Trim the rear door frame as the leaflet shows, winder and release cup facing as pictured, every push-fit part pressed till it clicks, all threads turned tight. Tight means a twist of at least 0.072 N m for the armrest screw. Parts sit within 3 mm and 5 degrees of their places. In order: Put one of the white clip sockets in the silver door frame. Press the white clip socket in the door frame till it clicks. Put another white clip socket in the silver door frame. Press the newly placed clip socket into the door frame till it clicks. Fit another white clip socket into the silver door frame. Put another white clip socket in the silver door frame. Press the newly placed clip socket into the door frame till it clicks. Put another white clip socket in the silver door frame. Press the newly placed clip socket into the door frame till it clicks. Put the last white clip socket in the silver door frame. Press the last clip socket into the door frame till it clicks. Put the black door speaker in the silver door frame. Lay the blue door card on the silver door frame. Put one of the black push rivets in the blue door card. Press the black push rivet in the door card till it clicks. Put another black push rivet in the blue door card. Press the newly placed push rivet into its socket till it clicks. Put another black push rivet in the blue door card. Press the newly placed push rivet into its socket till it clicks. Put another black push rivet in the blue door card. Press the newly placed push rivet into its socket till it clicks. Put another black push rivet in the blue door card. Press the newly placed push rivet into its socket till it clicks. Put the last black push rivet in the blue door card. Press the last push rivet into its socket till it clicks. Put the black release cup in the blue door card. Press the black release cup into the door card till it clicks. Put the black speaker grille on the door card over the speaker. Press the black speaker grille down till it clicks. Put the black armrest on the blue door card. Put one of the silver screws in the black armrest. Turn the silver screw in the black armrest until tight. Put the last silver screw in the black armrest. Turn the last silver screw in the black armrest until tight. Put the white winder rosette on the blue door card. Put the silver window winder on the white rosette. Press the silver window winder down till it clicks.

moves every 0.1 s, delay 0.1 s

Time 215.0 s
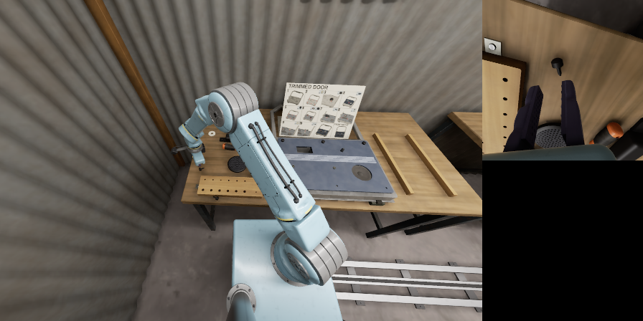C555 R443666363496600498455500589023e490560326 E500555

R501510501
hold
hold
hold
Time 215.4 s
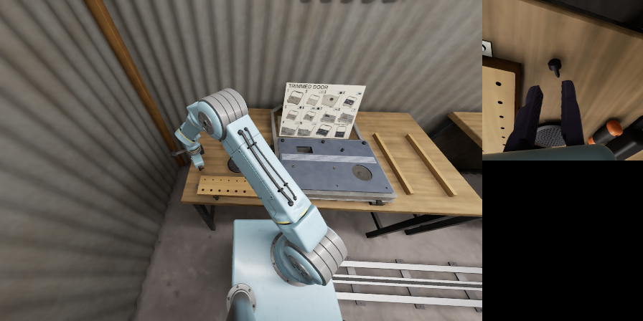C555 R443669363499600500455500589023e488562326 E500555

R500507499503500494500
R499513498506501487500
R495519497509501479500
R496521499511500475500
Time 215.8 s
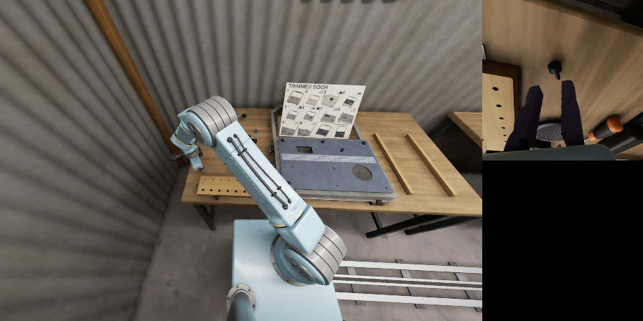C555 R442674363517598508455501590023e476568319 E500555

R496520499510500480500
R498517499507500487500
R500512500504500493500
R499508499
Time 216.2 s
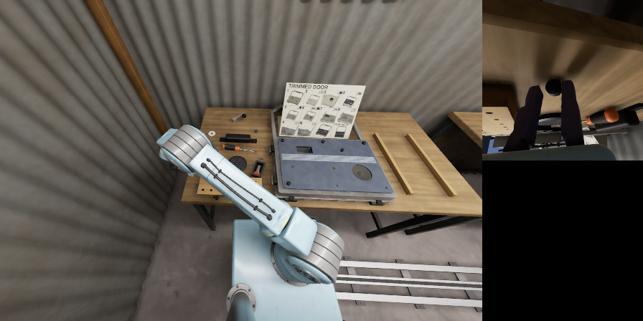C555 R441682362537591518455500589023e465580311 E500555

R500503500500500500500
R500501500500500501477
R500501500500500500500
hold
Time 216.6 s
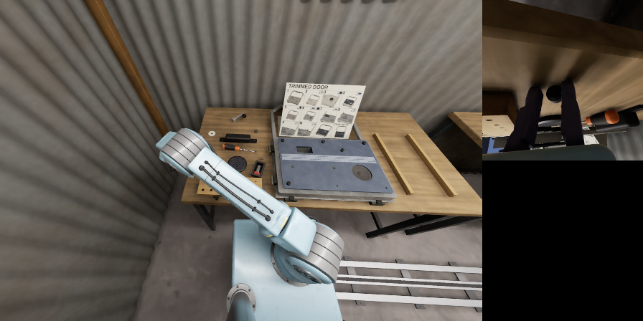C555 R441682362537591518456500590021e465580311 E500555

hold
hold
hold
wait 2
R500492501
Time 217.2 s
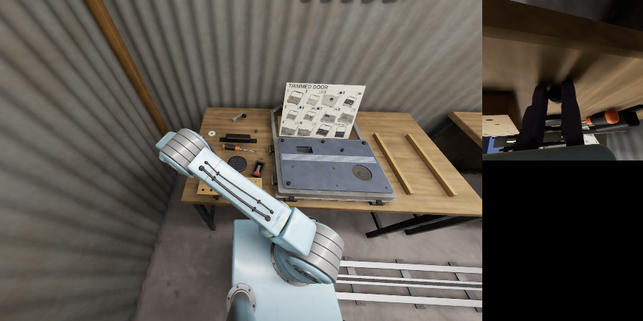C555 R441682362537591518455500590016e464581311 E500555

R502481500
R510467498499500502500
R519458497498500504500
R531452497497500506500
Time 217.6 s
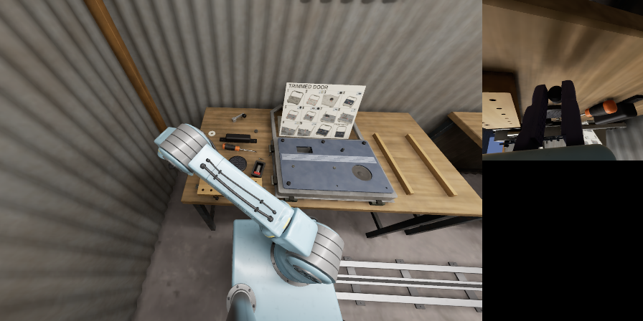C555 R444672362535592518455500589016e470568310 E500555

R540452495496500507500
R546456494496500508500e550446500
R549464493495500510500
R553474493494500511500
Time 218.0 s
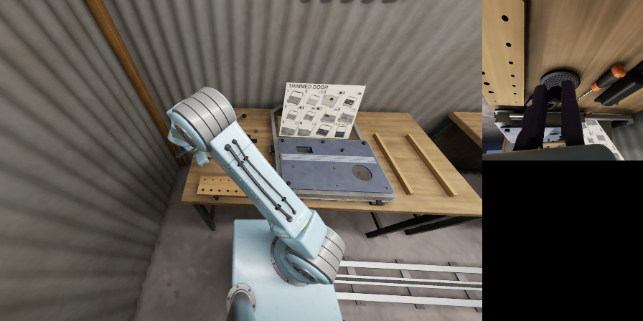C555 R462652360524596513455499589016e491544310 E500555

R557483492493500513500
R560492491492499514500e554473504
R564497491492499516500e550479503
R561500492493500515500e546486504
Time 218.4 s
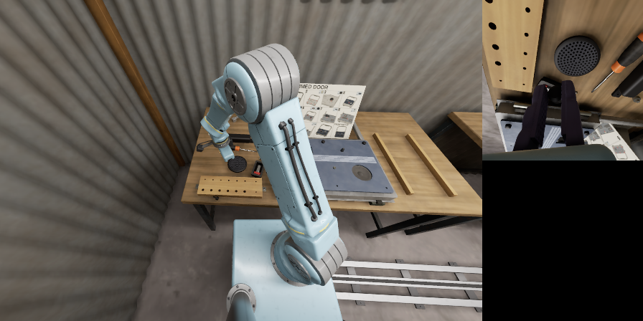C555 R488646357504600502454500589016e515532312 E500555

R557500493493500514500e543491505
R556500492493499514500e540494506
R556500491493499514500e537497507
R556500492493499513500e532501508
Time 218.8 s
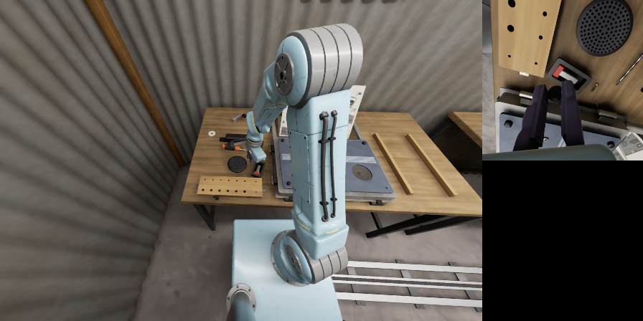C555 R513646354482598491454500589016e533529315 E500555

R557499492493499513500e533504511
R558499492493499514500e541506514
R562499492492499516500e549510516
R563499491492499516500
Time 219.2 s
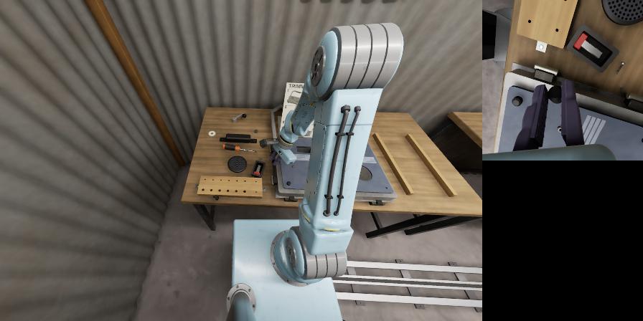C555 R538646352462591480453500588016e550531321 E500555

R566499490492499516500
R566499490492499516500
R565498491492499516500
R564498491492499515500
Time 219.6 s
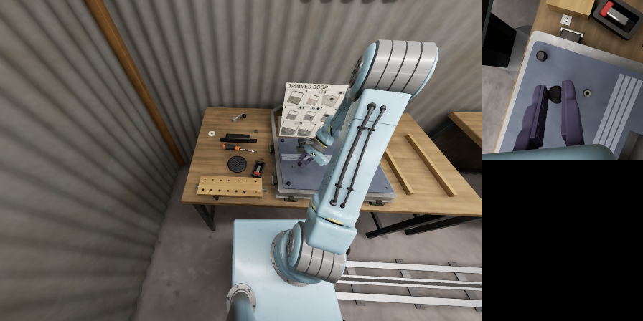C555 R564645349445578470453500588016e568538326 E500555

R563500491492499514500
R562502492492499514500
R559504492493499513500
R557506492494499512500
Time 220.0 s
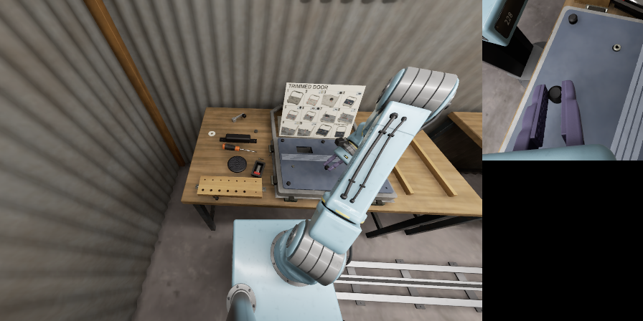C555 R595644345428557460452500588016e598555328 E500555

R550509492495500510500
R537513493496500508500
R518517492497499505500
R502520492
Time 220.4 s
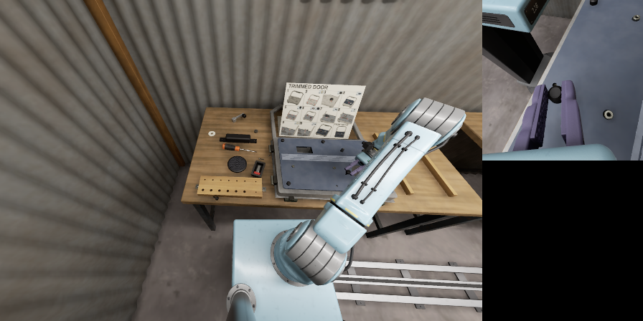C555 R615649342421544457452500588016e613570326 E500555

R493517494
R492512496500500500500
R495506498
hold
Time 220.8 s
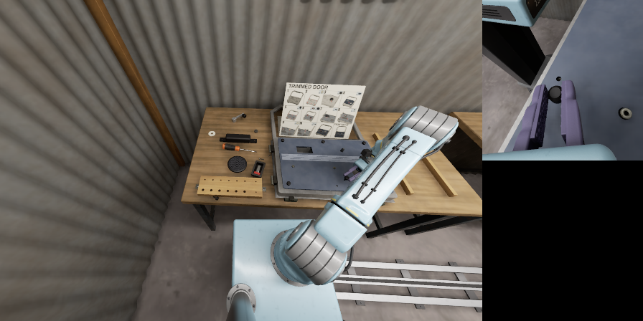C555 R613655340421542456452500587016e613572328 E500555

R500500500
hold
R499500499
R496501497
R491503494
R486504491
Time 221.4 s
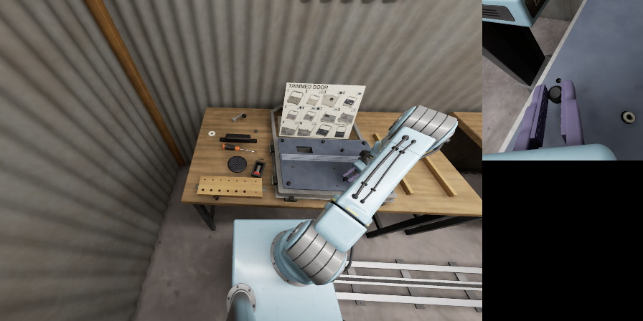C555 R612656339421543456451500587016e612571328 E500555

R484504490
R487503492
R492503495
R497505497
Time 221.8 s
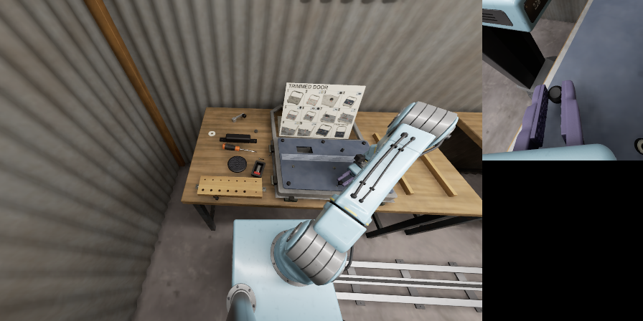C555 R606657335421543456452500587016e610569328 E500555

R499507499
R500510500
R500512500
R500510500
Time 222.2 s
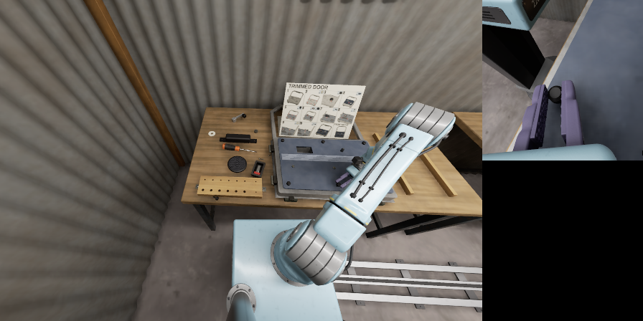C555 R605661334421543456451500587016e611572329 E500555

R499507499
R499503499
hold
hold
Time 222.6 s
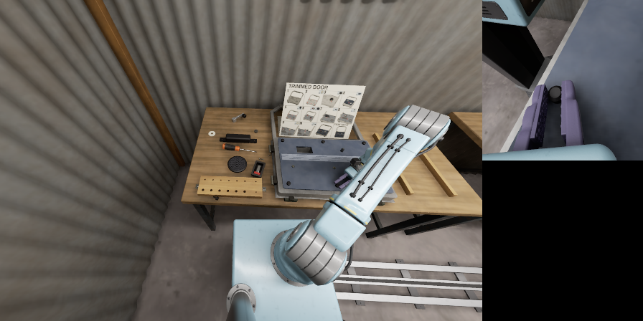C555 R606662335421542456452500587016e611573330 E500555

R499503499500500500510
R499503499500500500507
hold
hold
R499499499500500500500
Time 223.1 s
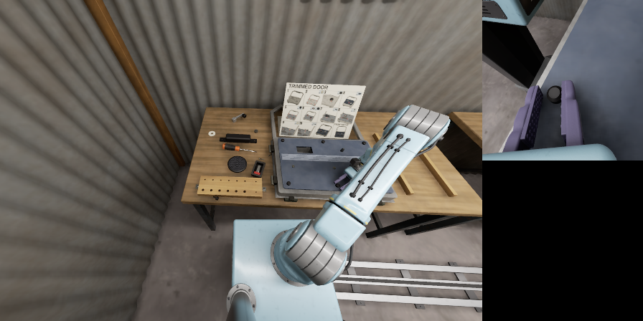C555 R606663335421543456452500587023e611573330 E500555

R499493500502500497500
R499487501503500495484
R499489500
R500495500500500499500
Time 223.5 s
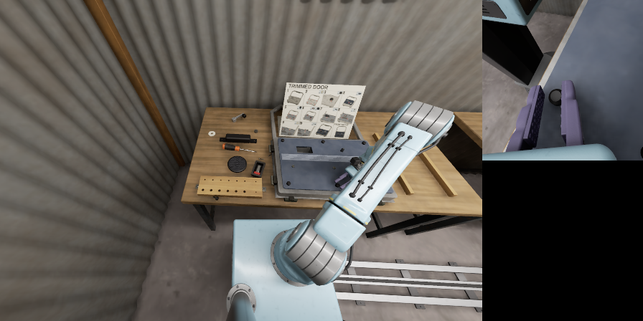C555 R605659335423548457451500587011e608567329 E500555

R500502500
R500506500
R500508500
R500508500
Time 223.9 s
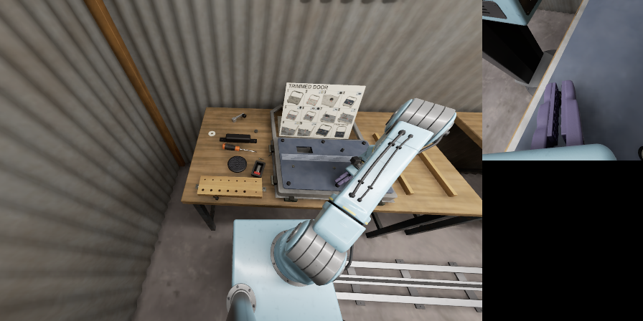C555 R605660335423548457451500587005e608568329 E500555

R500509500
R500510500
R500511500
hold
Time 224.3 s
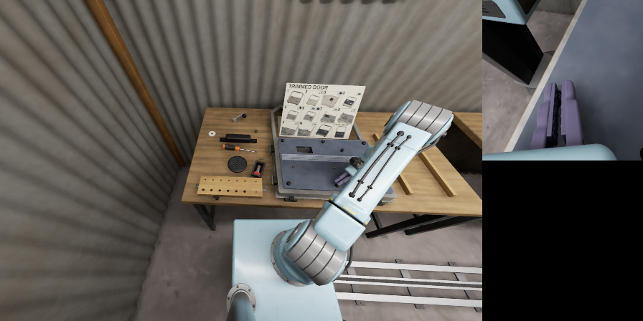C555 R605661335423547457452501588005e609569330 E500555

hold
R501503500
R498495499502497498509
R488488496503489498500
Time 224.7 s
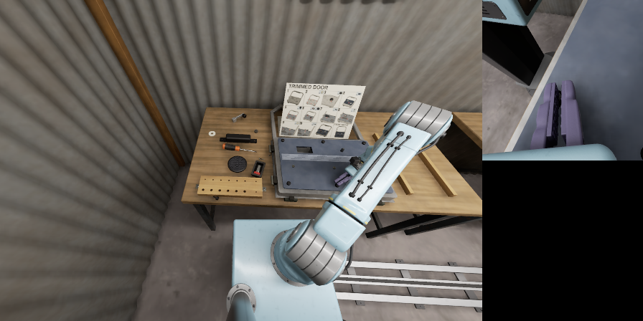C555 R605660335423547456451501587005e608568329 E500555

R474485492503478498513
R460492489502466498500
R451500487502457498500
R448503487503454498500
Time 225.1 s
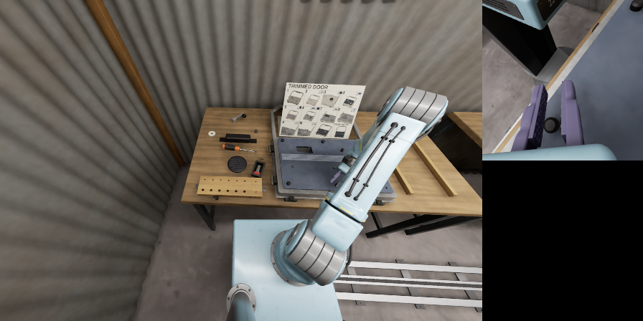C555 R592656330446550432422500562018e590559336 E500555

R448504488504453498500
R449504489504453499500
R449504491503453500500
R449503492503454500500
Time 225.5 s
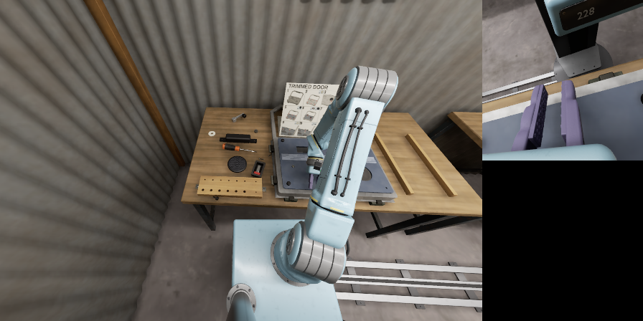C555 R570658324503555417400500496018e561552342 E500555

R447504493504453501500
R449504494503456502500
R449504494502456502500
R447504495503456502500
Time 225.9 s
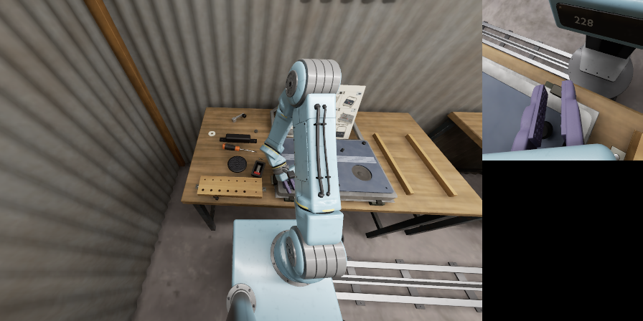C555 R547660321554559440426499433018e527550339 E500555

R445503496502455503500
R444504496501454503500
R442504497501454504500e441502466
R442504496500455504500e449502463
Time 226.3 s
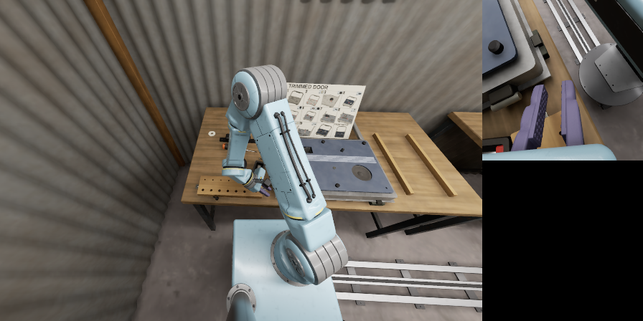C555 R526661318576563483478500402018e504550328 E500555

R442504496500455504500e454502460
R440504496500454503500
R439504496499455503500
R438505495498455503500
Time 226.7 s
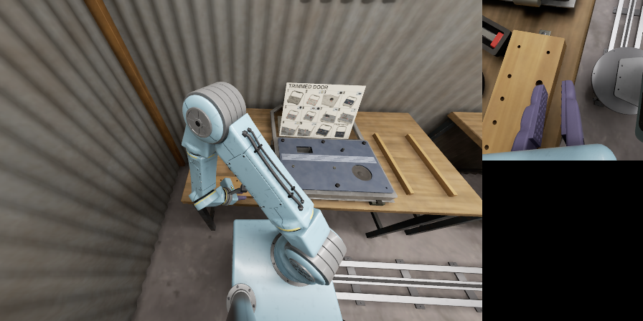C555 R500663316566567534546500411018e485550311 E500555

R441506495498457503500
R451509496498464502500
R465512497499475501500
R480515499499485501500
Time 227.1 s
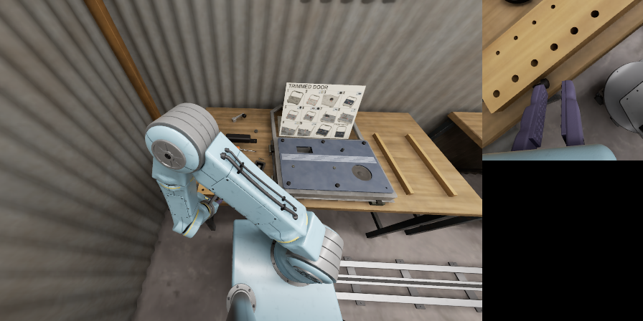C555 R475666313532570564589500455018e475551296 E500555

R492515501
R499509502500499500500
R501503501
hold
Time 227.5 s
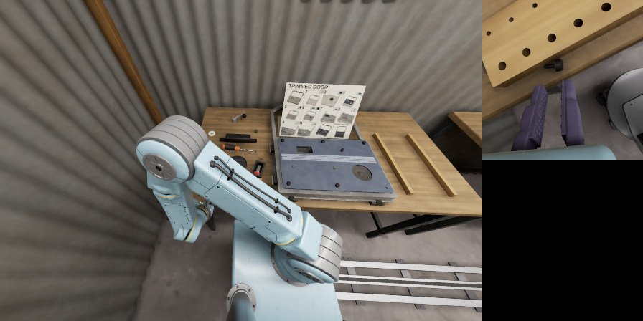C555 R470671312522571567595500468018e470556294 E500555

hold
R501503504
R503506507
R505510512
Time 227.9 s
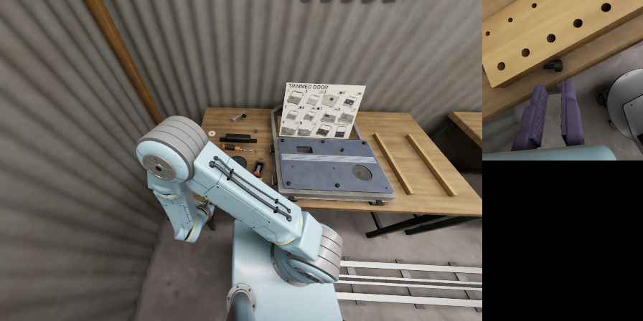C555 R470672313523571567595500468018e470557295 E500555

R505511514500499500500
R504510511
R503507507
R502505503
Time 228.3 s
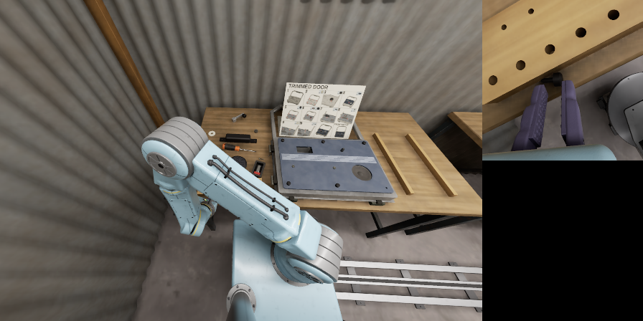C555 R472676318522571567595500469018e469561299 E500555

R501506501
R500508500
R500510500
R500509500
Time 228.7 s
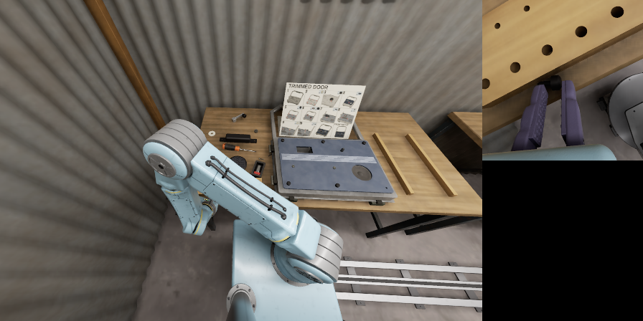C555 R472679319522571567595500469018e467564299 E500555

R500507500
hold
hold
R500500500500500500482
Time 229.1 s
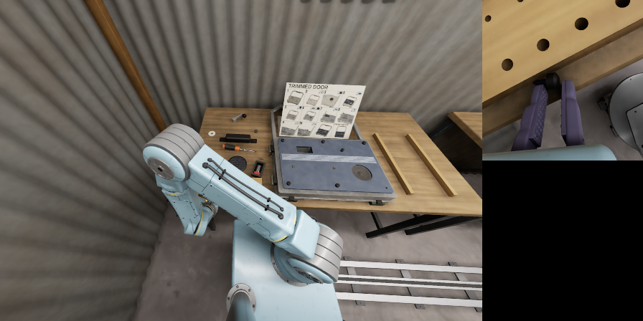C555 R472682319522571567595500469018e466566300 E500555

hold
hold
hold
hold
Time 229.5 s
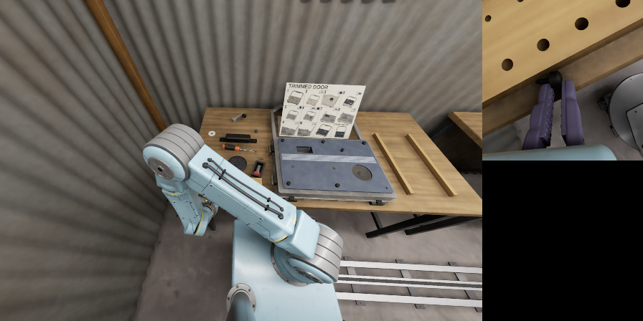C555 R472682319522571567595500469010e466566300 E500555

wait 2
R500499499
R500499498
R500499498
R500499499
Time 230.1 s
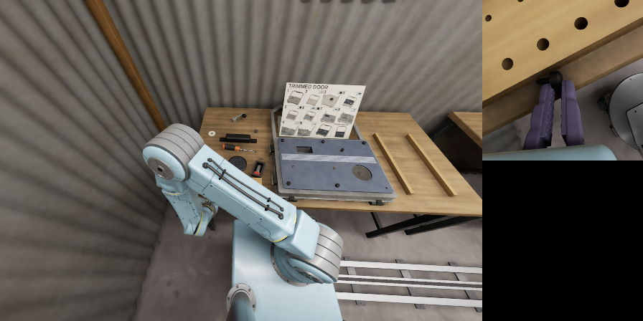C555 R472681318522571567595500469010e466566299 E500555

hold
hold
R500492500
R500483502e512483502
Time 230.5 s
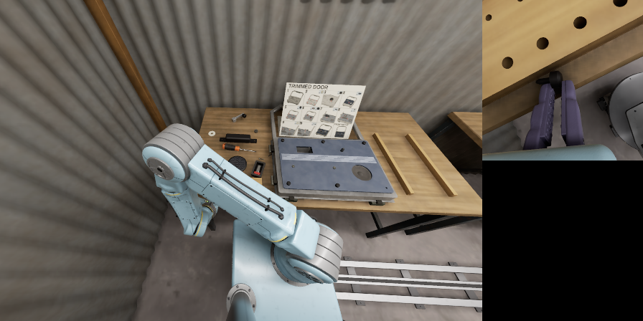C555 R472680318522571567595500469010e467564299 E500555

R501475510497500501500
R501472523493500503500
R501478538487500505500
R501489549482500506500
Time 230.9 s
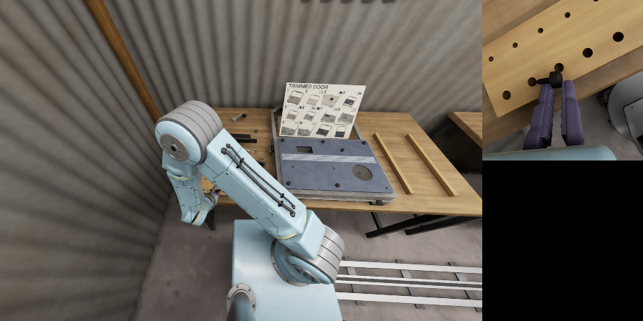C555 R472670325520576562595500469010e476554303 E500555

R501498554479500508500
R501504551479500508500
R500510546482500507500
R500516542486500506500
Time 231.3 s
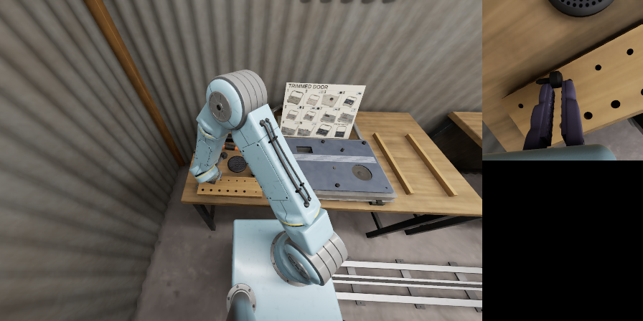C555 R472671349512594533595499469010e500549325 E500555

R501517530491500504500
R501516513496500502500
R499513502
R500512500
